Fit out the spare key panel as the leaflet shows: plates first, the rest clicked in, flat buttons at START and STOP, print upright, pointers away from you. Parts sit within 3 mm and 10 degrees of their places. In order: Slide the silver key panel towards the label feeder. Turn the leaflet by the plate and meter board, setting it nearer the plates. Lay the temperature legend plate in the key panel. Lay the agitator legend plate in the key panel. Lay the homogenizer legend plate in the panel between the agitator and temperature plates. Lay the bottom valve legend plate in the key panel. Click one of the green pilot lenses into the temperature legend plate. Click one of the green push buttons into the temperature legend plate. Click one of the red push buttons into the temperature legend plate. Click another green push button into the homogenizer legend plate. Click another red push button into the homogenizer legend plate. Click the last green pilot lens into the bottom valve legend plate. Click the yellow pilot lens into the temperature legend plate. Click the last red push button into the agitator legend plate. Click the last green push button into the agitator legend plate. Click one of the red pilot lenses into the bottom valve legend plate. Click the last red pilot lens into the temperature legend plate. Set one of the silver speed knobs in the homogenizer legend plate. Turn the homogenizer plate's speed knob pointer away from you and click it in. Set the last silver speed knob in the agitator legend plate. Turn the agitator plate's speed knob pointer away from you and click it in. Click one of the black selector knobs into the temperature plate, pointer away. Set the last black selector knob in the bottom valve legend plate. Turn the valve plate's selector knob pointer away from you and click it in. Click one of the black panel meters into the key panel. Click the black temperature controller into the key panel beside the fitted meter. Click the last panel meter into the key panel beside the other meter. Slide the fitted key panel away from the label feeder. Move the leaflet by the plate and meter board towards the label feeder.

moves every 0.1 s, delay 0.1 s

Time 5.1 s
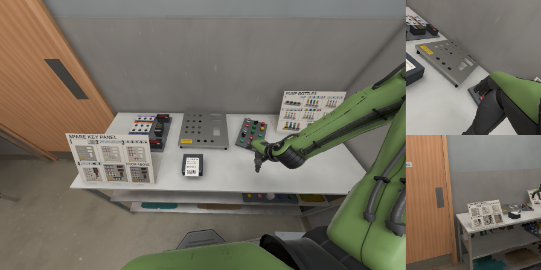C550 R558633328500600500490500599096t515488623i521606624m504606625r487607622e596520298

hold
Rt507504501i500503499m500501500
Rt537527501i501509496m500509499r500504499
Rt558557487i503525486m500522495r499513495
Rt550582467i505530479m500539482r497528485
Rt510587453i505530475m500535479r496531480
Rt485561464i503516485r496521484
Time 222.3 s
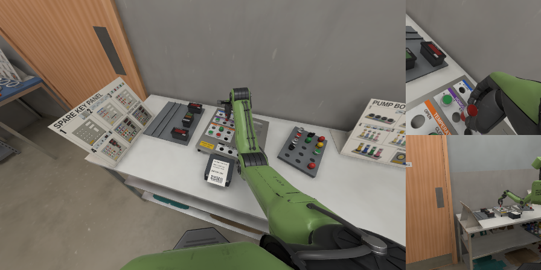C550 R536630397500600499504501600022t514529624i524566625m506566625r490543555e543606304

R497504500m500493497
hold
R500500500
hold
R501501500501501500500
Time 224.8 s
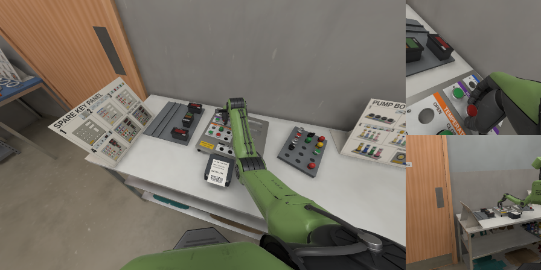C550 R535641397500600500502500600025t514527624i524566625m505566625r490543555e542609302

R500493500t500497500i500504500m500504500
R500488500t501501500i500497500m501495500r500497511
R500489500t501501500m501495500
R500493501t501501500m500494500
R500497501499500500500i500496500m500494500
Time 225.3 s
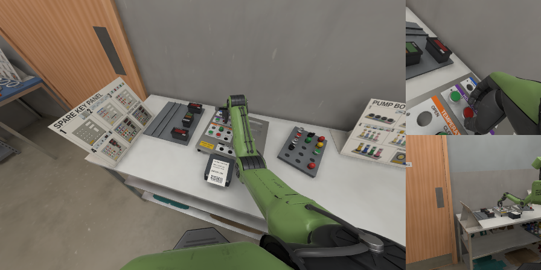C550 R535637397500600500502500600023t515527624i524565625m507564626r490540565e542608302

Ri500496500m500494500
R500501500i500496500m500494500
Ri500496500m500494499
R500502500i500496500m500494499
R500503500i500496500m500495500
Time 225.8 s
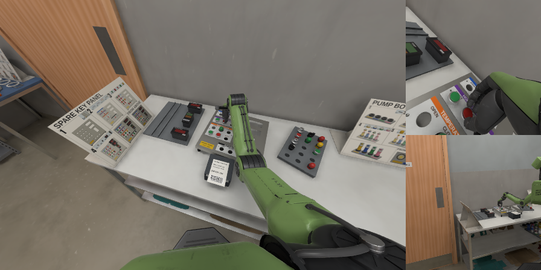C550 R535637397500600499502501600016t515526624i524559625m506555625r490540566e542608303

R500507500i500496500m500496500
R500509499i500496500
R500511499i500495500
R500514498i500495500
R500516498t500508499i499499499m500500501r500500499
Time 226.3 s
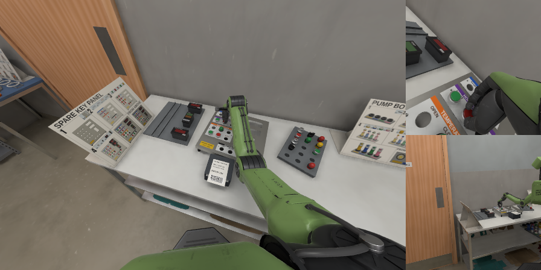C550 R535638398500600501502499600009t515526624i524553625m506548623r490540566e543608303

R500518497t501514497i498497498m500498500r500500497
R500518497t501515497i498496498m500497500
Rt501508498i499498499m500500501r500500497
Rt501509498i500497499m500501501r500500497
Rt501506498i500497499
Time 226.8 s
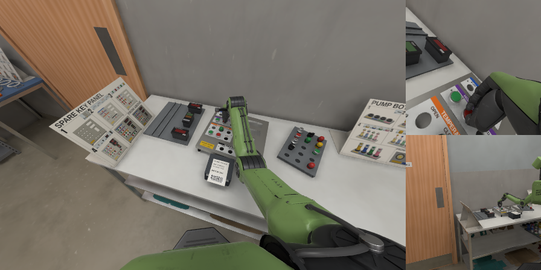C549 R535639399500600502502498600002t515532624i523553625m506545622r490540563e543608304

R501515497t501506499r500501498
R501507497
R501497498
R500487498t500505499i499495499
R502478499500501500500m500499501
R513473499500504500500t500499500i500503501m500505502r500500501
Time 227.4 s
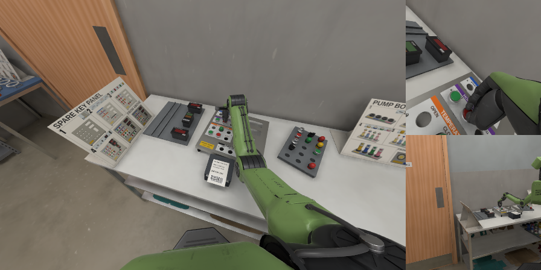C550 R535635397500600499502501600000t516538623i523550624m506547623r490541560e543607303

R527475499500508500500t499490501i502514501m501516502r500500504
R541481498500512500500t499485502i501519501m501524502r500499505
R550488496499515500500t500486501i500518500m500519500r500499504
R554494494498517500500
R555497492498517499500t500497500r500500501
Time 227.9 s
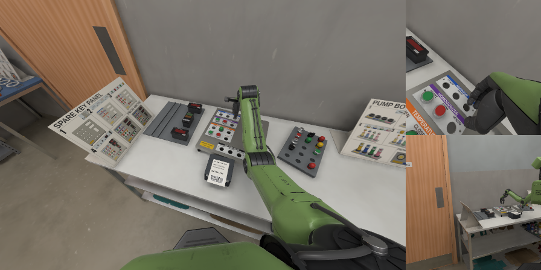C550 R550626396500600499519501598028t515525625i524567626m507568626r490540565e551605305

R555502490498517499500i500501500
R555506489499517499500
R555508488499517499500
R554509487498516499500
R554509487498516499500
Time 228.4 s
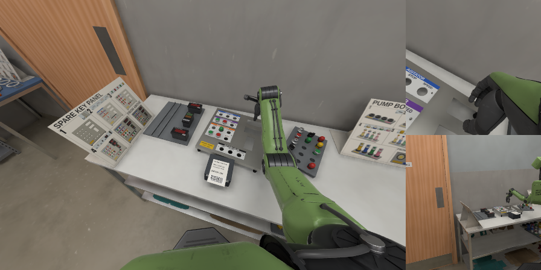C550 R579627391500600497549503587035t515522625i524572625m506571625r490540566e566604302

R554509487499516499500
R554507488501517499500
R554505488501517499500
R555503487501517499500
R554502486501517499500
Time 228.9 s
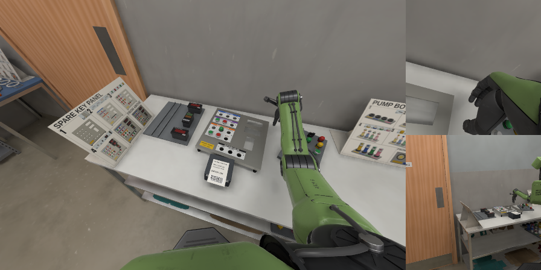C550 R610631384500600495575503566035t515522625i524572625m506571625r490540566e581599298

R553502483502517499500
R552502481502517499500
R551504479502516499500
R548506479501515500500
R541509479501514500500
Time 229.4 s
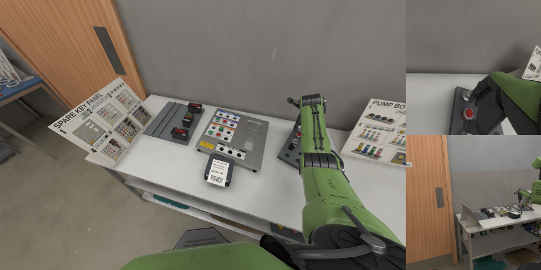C550 R635633377500600498590501543035t515522625i524572625m506571625r490540566e590594296

R533511481501511499500
R522514485501507499500
R513515490500504500500
R506510495
hold
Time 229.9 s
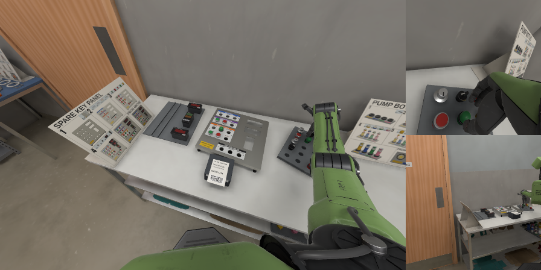C550 R651639368499600500596501527035t515522625i524572625m506571625r490540566e594591294

hold
hold
hold
R500507499
R499513499500499500500
R499516500500498500500
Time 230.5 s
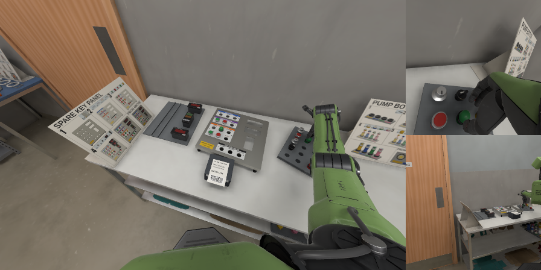C550 R651642367499600499596501527035t515522625i524572625m506571625r490540566e594591294

R499513500t500505500i500496500m500496500
R500509500500499500500t500506500i500495500
R500505500500499500500t500506500i500495500m500496500
Rt500505500i500495500m500496500
R499501500t500505500i500495500m500496500
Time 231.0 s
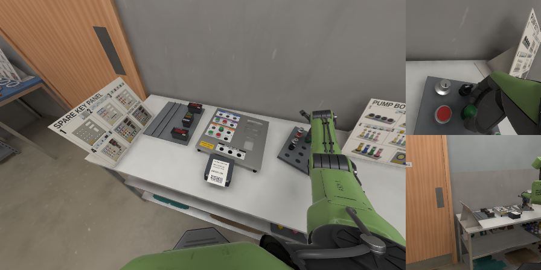C550 R651647368499600500595501530024t515528625i524567625m506567625r490540566e594592294

Rt500504500i500495500m500496500
Rt500499500i500499500m500496500
Rm500495500
R500500500m500498500
Rt501509498i499496499m500499499r500500499
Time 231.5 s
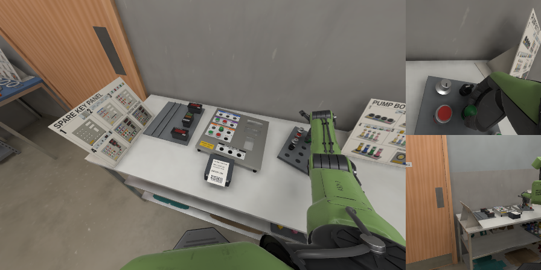C550 R651647368499600500595501530020t515528625i524564626m506562625r490540566e594592294

R500498500t501511498i499495499m500498499r500500497
R500496500t500509498
R500493500500501500500t500508498i500494498m500496498r500500497
R500491500t500509498i499493498m500495498r500500497
R500489500500501499500t501510497
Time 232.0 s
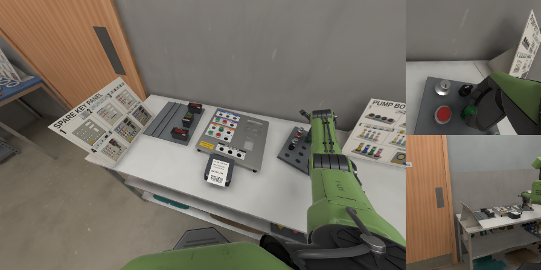C550 R651645368499600500596501529017t515531625i524563625m506562625r490540563e594592294

R499487500500502499500t501511497r500500497
R500483500500502500500r500501497
R498478501t502511497
R489472505499498499500r500501498
R477470509498495499500t502512497i499493498r500501498
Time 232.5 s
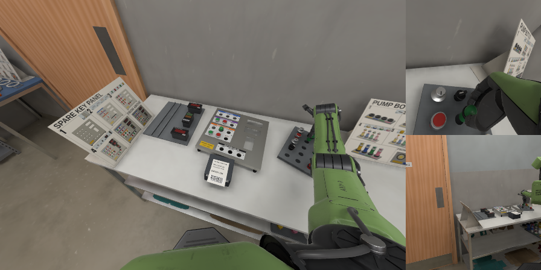C550 R651638368500600499596500527016t515531624i524563625m507562625r490541558e595591294

R462474510497490499500
R451480509496486498500r500501499
R445489505495484498500t501513496m499495498r500501499
R444495501495483498500t502514496i499492498m499494498
R443499496495483499500
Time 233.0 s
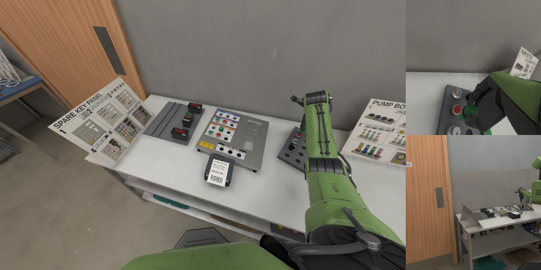C550 R631626372504600495589499545016t515531624i524563625m506562625r490542556e592596292

R443500493496484499500
R443500491497484500500
R443499489498484500500
R443497488499484501500
R443495488500484501500
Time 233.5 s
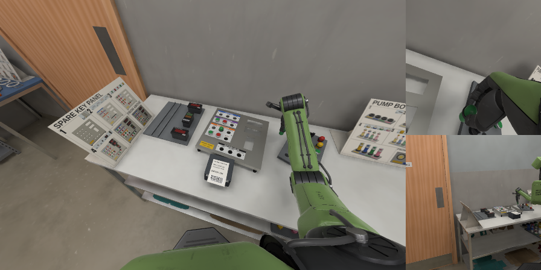C550 R599625366509599491570500571016t515531624i524563626m506561625r490543556e582610286

R444493487500483502500
R444492486501483502500
R444492485502482502500
R445493484502482503500
R445496482502482503500
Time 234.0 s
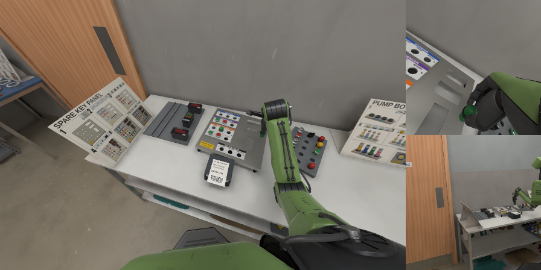C550 R571621359508600496545500589016t515531624i524563626m506561625r490543556e570619283

R446500480502481504500
R448506479501481504500
R451512479500482504500t501514496i498491497m500495498
R459517481500485504500
R468520484499488503500
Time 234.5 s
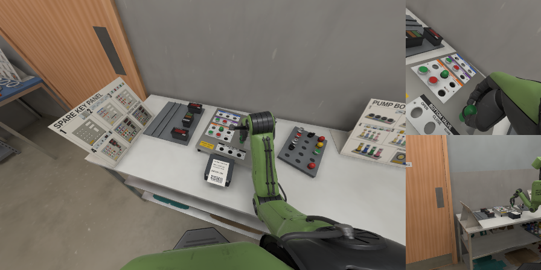C550 R546623349504600500516499599016t515531624i524563626m506561625r490543556e555627276

R479521489499492502500
R487520494499496502500
R494513497
hold
R499500500
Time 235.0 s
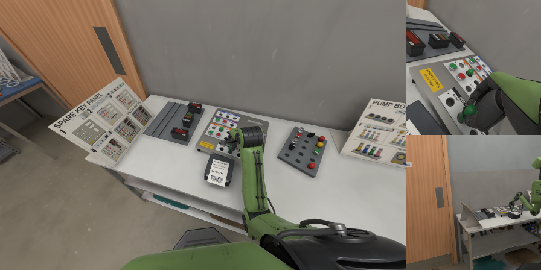C550 R536632344500600499503501600016t515531624i523562626m506561625r490543556e547632266

hold
hold
R500501501
R501502501501499499500
R501503501
R501505500
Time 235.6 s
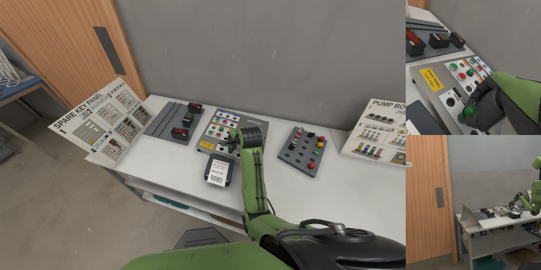C550 R536633344500600500503500600016t515531624i523562626m506561625r490543556e547632266

R500506500
R500506500
R499506500
R500506500
R500505500
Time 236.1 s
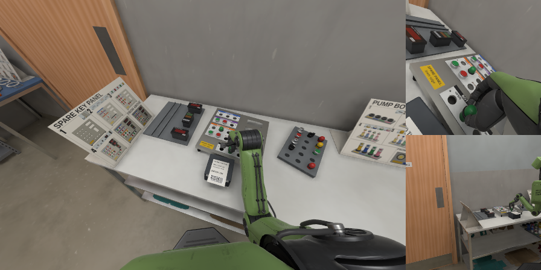C550 R536636344500600500503500600016t515531624i523562626m506561625r490543556e548633264

R500505499
R499506499
R499506500
R500505500500500500500
R500503500
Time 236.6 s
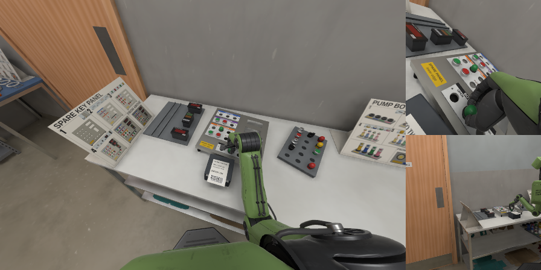C550 R536639344500600500502500600016t515531624i523562626m506561625r490543556e548633262

hold
hold
Rt501511497i499493498m500497499
Rt500504499i500498499m500499499
Rt500499500i500501500m500501500
R500498500t500498500i500502500m500502500
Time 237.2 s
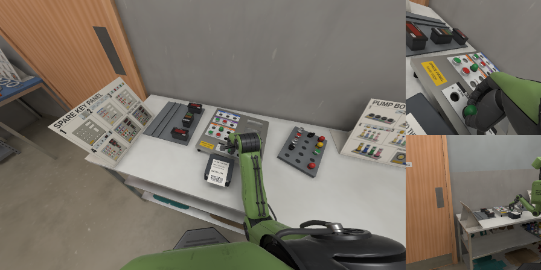C550 R536640344500600500502500600017t514530625i524563626m506562625r490543556e548633262

R500491500500501500500t500497500i500503500m500503500
R500485500t501504500i500498500m500499500r500497510
R499486500t501510498i500495499m500496499r500498509
R499491500499500500500t502515496i499492498m500493498r500499504
Rt500504500i500495500m501496500r500500503
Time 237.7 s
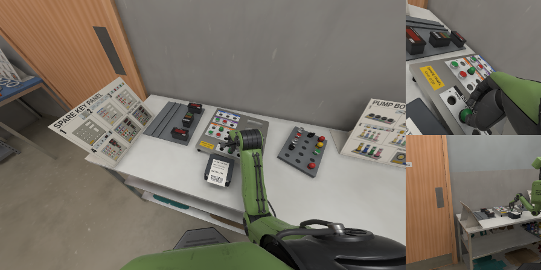C550 R536634344500600500503500600008t515537623i523560625m506560624r490541564e547632265

Rm501497501
Rt499497502i501498501m500498501
R500501500t500502501i500495500m500496501
R500502500t500504500i500495500m500495500
R500503500t500505500i500494500m500495500
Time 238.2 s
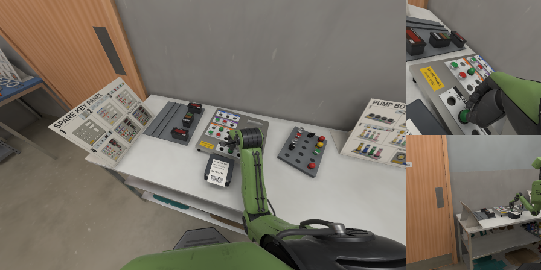C550 R536634344500600499503501600002t515538625i524555626m506555626r490540566e547632266

R500506500t500502499i500499499m500499499
R500509500t501507498i499496499m499497499r500500499
R500510500t501512496i498494498m499494498r500500497
R500512499t501513496
R501515500t501508498i499498499m500497500r500500497
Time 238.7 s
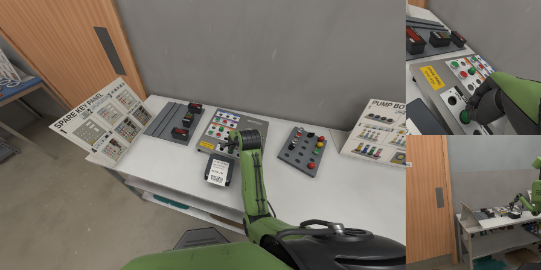C550 R536636345500600501503499600000t515541624i523550625m506551624r490540564e548633265

R501517500r500500497
R501517501r500501498
R501516501498500500500
hold
hold
R501506501
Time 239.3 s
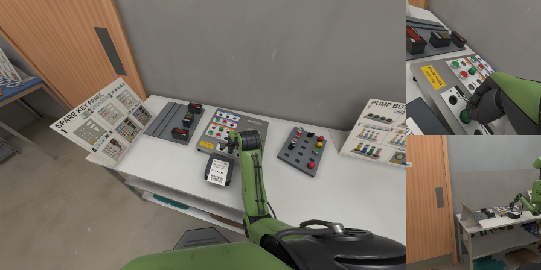C549 R536636346500600501503499600000t514541624i523551625m506548623r490541561e548633265

R502496501
R501487501
R502479501500501500500t501506498i500497499
R512479507500505499500t500500499i501502500m500504500r500500501
R524483516499509497500t500488500i502513501m501514501r500499503
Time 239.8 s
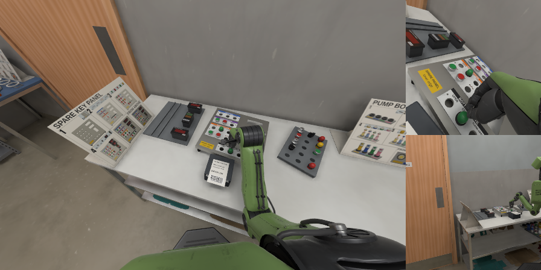C550 R537630345500600500504500600000t515542624i523551625m506550625r490541561e548632268

R537491523498513496500t500480501i501517501m500518501r500499505
R545496525498515496500t500481501i500517500m500517501
R549499523499517496500m500510500
R550501520499517497500
R551503518499518497500
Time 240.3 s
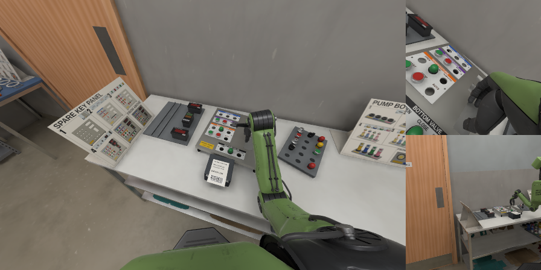C550 R558627356506600496530502595034t515522625i524571625m506571626r490540566e561625279

R553504516499518497500
R554505513499518497500
R554505511499518498500
R554506508500518498500
R554506506500518498500
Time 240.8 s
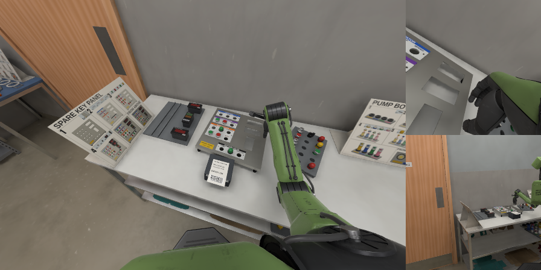C550 R586630364508599491560503580035t515522625i524571625m506572626r490540566e576616283

R554506505500517498500
R554505504500517499500
R555504503501517499500
R555503503501517500500
R555502501502517500500
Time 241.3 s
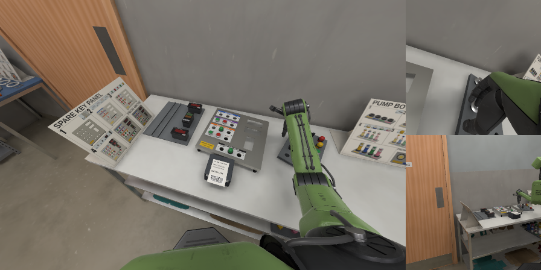C550 R614633366506599488582502557035t515522625i524571625m506572626r490540566e587607286

R554500499503516500500
R554499497504516500500
R554499494505516500500
R552501490505516500500
R549504487505515500500
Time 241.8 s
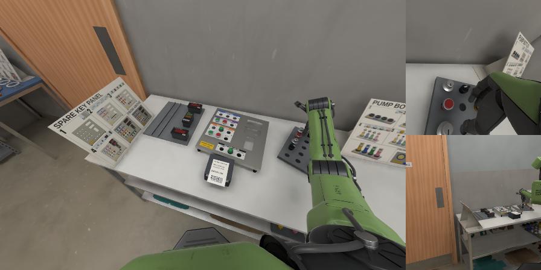C550 R645633365501600494596501527035t515522625i524572625m506572626r490540566e595593291

R542508486504513500500
R533511486504510500500
R522514489503506500500
R513515492502503500500
R505510496
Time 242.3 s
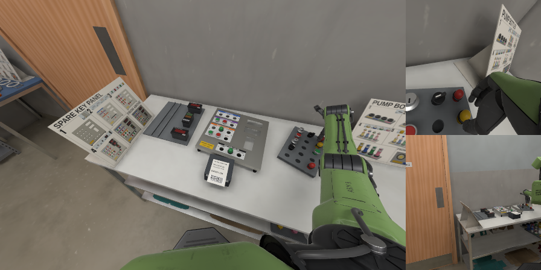C550 R661639359500600499599500512035t515522625i524572625m506572626r490540566e599588292

hold
R499500500500500500500
hold
hold
R501506500500499500500
R502513500500498500500
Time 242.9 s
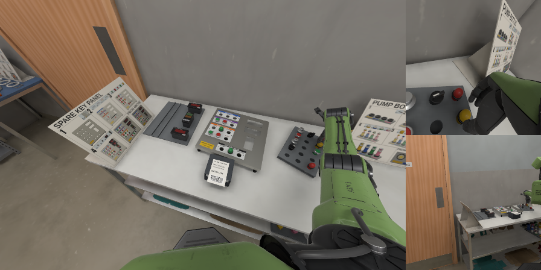C550 R662641359500600500599500512035t515522625i524572625m506572626r490540566e599588292

R501515500500497500500
R500513500500497500500t500507500i499496500m500495500
R500509500i499495500
R500505500t500507500i500495500m500494500
R500502500t500506500i500495500m500494500
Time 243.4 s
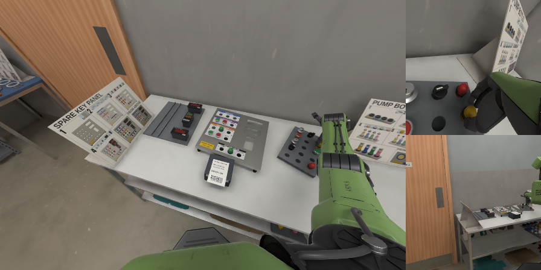C550 R662647359499600500599501515025t515527625i523568625m506568626r490540566e598589292

Rt500505500i500495500m500494500
Rt500503500i500495500m500494500
Rt500503499i500499500m500499499
Rt500509497i500498499m500497498r500500499
Rt501515495i499496498m500495497r500500497
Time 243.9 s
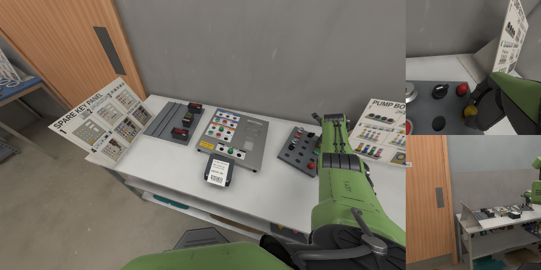C550 R662647359499600500599501515019t515529625i524564626m506563626r490540566e598589293

Rt501517495i499493498m499493497
R499495500t501515496m499492497r500500497e500497499
R499487500t501514496r500500497e500489499
R500478500e501481499
R500473499r500500497e501478499
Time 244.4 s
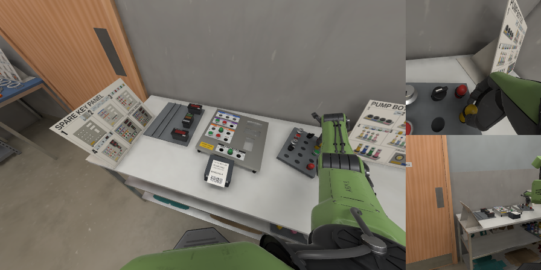C550 R662647359499600500599501515017t515532624i524564626m506564625r490540561e598590292

R499473499e501478499
R500477500r500501497e500478500
R500484500e499480500
R500492500e499487500
Rr500501498e499495500
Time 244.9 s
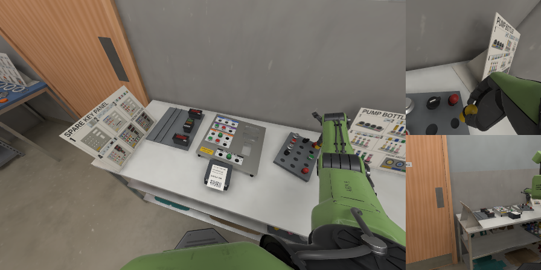C550 R662647359500600500599500515017t515532624i524564626m506564625r490541558e598590292

hold
hold
Ri498492498r500501499
R499498501500499499500
R495489506500497499500
R488480513499495499500
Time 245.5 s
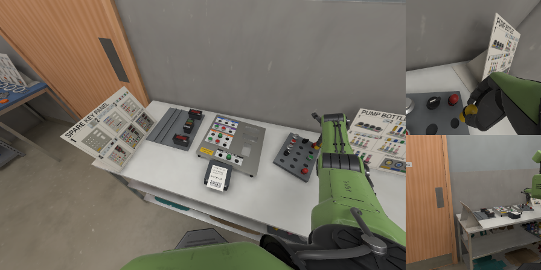C550 R662647359500600500599500516017t515532624i523564626m506563625r490543555e598589292

R477474521499491499500
R467473525498487499500t501511497i499493498
R458478525497484499500t501509497i499494498m501494498
R452484523497483499500
R448492520497483499500t501511497m500494498
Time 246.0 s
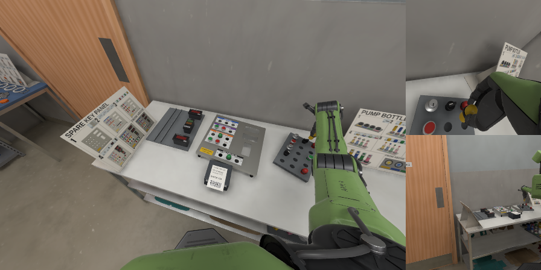C550 R646634370503600496593499537017t515531624i523563625m506563625r490543555e593593294

R447497517497484500500t501512497
R445502514497484501500t501514496
R444506511497484501500t501512497
R443507508498484501500t500510497i500495498m500495498
R444507506499485501500
